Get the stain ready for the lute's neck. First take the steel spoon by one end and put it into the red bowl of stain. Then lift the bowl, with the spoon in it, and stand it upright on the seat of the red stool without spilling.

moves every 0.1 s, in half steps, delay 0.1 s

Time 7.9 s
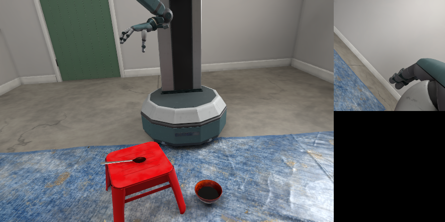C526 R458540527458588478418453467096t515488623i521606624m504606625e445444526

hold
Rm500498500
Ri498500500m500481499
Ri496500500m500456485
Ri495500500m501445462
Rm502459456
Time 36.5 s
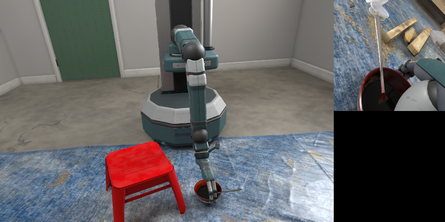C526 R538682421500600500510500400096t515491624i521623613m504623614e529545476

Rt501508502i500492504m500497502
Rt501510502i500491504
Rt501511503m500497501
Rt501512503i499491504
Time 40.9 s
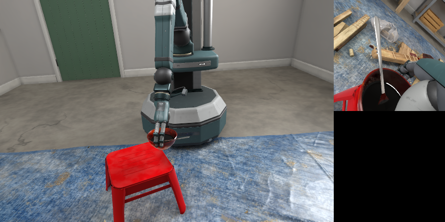C526 R490614426501600500474500403096t514494624i522621614m505622614e504483495

R425510498498514501500t502516503i498485506
R435514497500512500500
R445520497501508502500
R454522495498506501500
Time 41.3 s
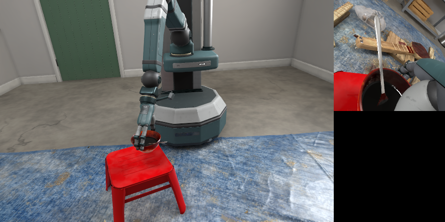C526 R476617425500600501466501406096t515494624i522621614m505622614e497488494

R461524495498506501500
R469524496500506500500
R476524498500504500500
R484524499
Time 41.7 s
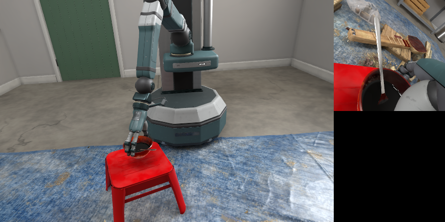C526 R469623424500600500462501408096t515494624i522621614m505622614e493493492

R492522499
R497518500
R500510500
R500504500
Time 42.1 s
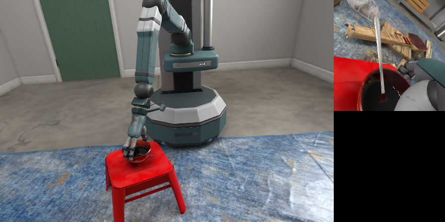C526 R468627424500600500462500408096t515494624i522621614m505622614e492497490

hold
hold
hold
R500500500
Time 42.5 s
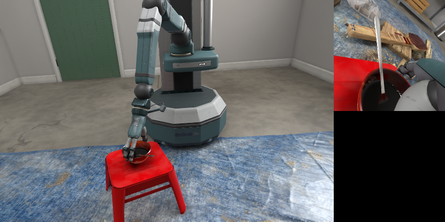C526 R468628424500600500462500408096t515494624i522621614m505622614e491497490

R500504500
R498506501
R498508501
R500508500
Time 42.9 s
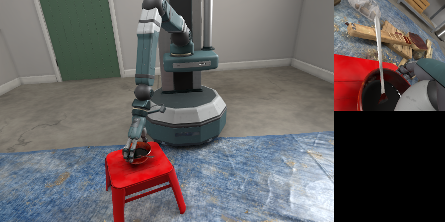C526 R468629424500600500462500408096t515494624i522621614m505622614e491498490

R500506500
R500498500500500500500
hold
hold
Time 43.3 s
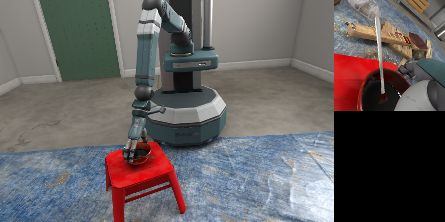C526 R468629424500600500462500408096t515494624i521621614m504621614e491498490

hold
hold
hold
R500500500t501511503i499491505m500498501
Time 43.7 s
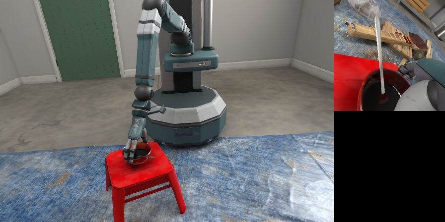C526 R468629424500600500462500408096t515494624i521621614m504621614e491498490

Rt500502501i500498501m500499500
Rt500499499i500501499m500502499
Rt498497498i500503497m500504497
Rt500494496i500506495m500506495
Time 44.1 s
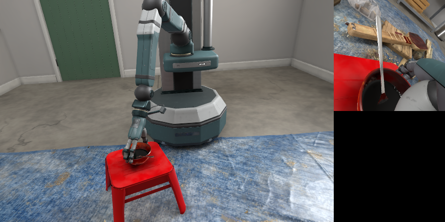C526 R468629424500600500462500408096t515491623i521623613m504623613e491498489

Rt500480487i500508493m500506495
Rt500478487i500505496
Ri499500500m500501500
Rt500493494i500498501
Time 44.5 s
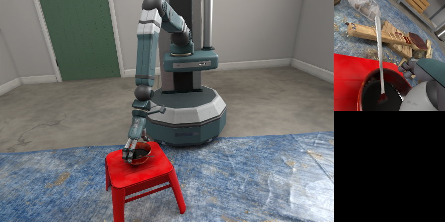C526 R468629424500600500462500408096t514470611i521630607m504629609e491498490

Rt501496497i500498501
R500496500
R500482500
R501466502
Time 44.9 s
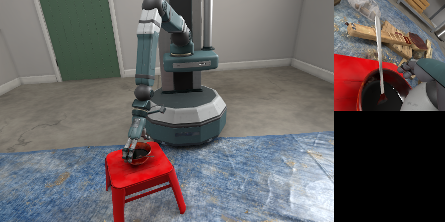C526 R468629424500600500462500408096t515466608i521628608m504629610e491498490

R501452504
R502446506
R503446510
R508444517
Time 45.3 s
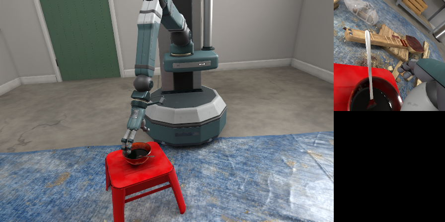C526 R468618425500600500462500408096t515466608i521628608m504629610e493490493

R511436527
R514432535
R514436537
R512446531
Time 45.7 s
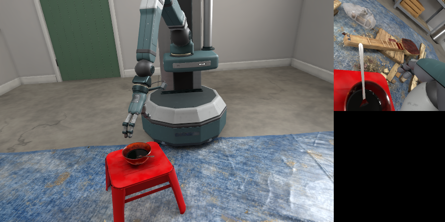C526 R471604432500600500462500408096t515466608i521628608m504629610e496479502

R510462523
R505478514
R502490506
hold
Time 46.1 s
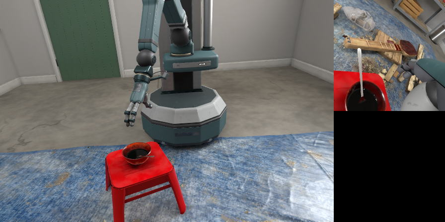C526 R473597436500600500462500408096t515466608i521628608m504629610e499471509

hold
hold
hold
hold
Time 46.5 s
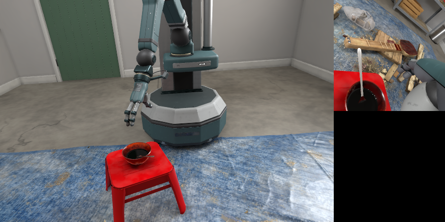C526 R473597436500600500462500408096t515466608i521628608m504629610e499471509

hold
hold
hold
hold
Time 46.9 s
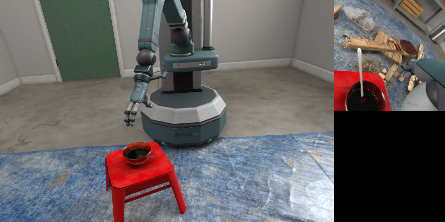C526 R473597436500600500462500408096t515466608i521628608m504629610e499471509

hold
hold
hold
hold
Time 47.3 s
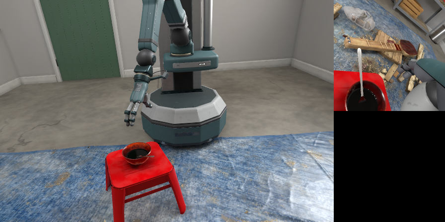C526 R473597436500600500462500408096t515466608i521628608m504629610e499471509

hold
hold
hold
hold
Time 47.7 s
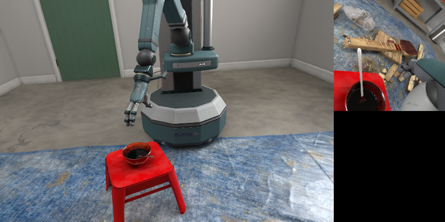C526 R473597436500600500462500408096t515466608i521628608m504629610e499471509

done
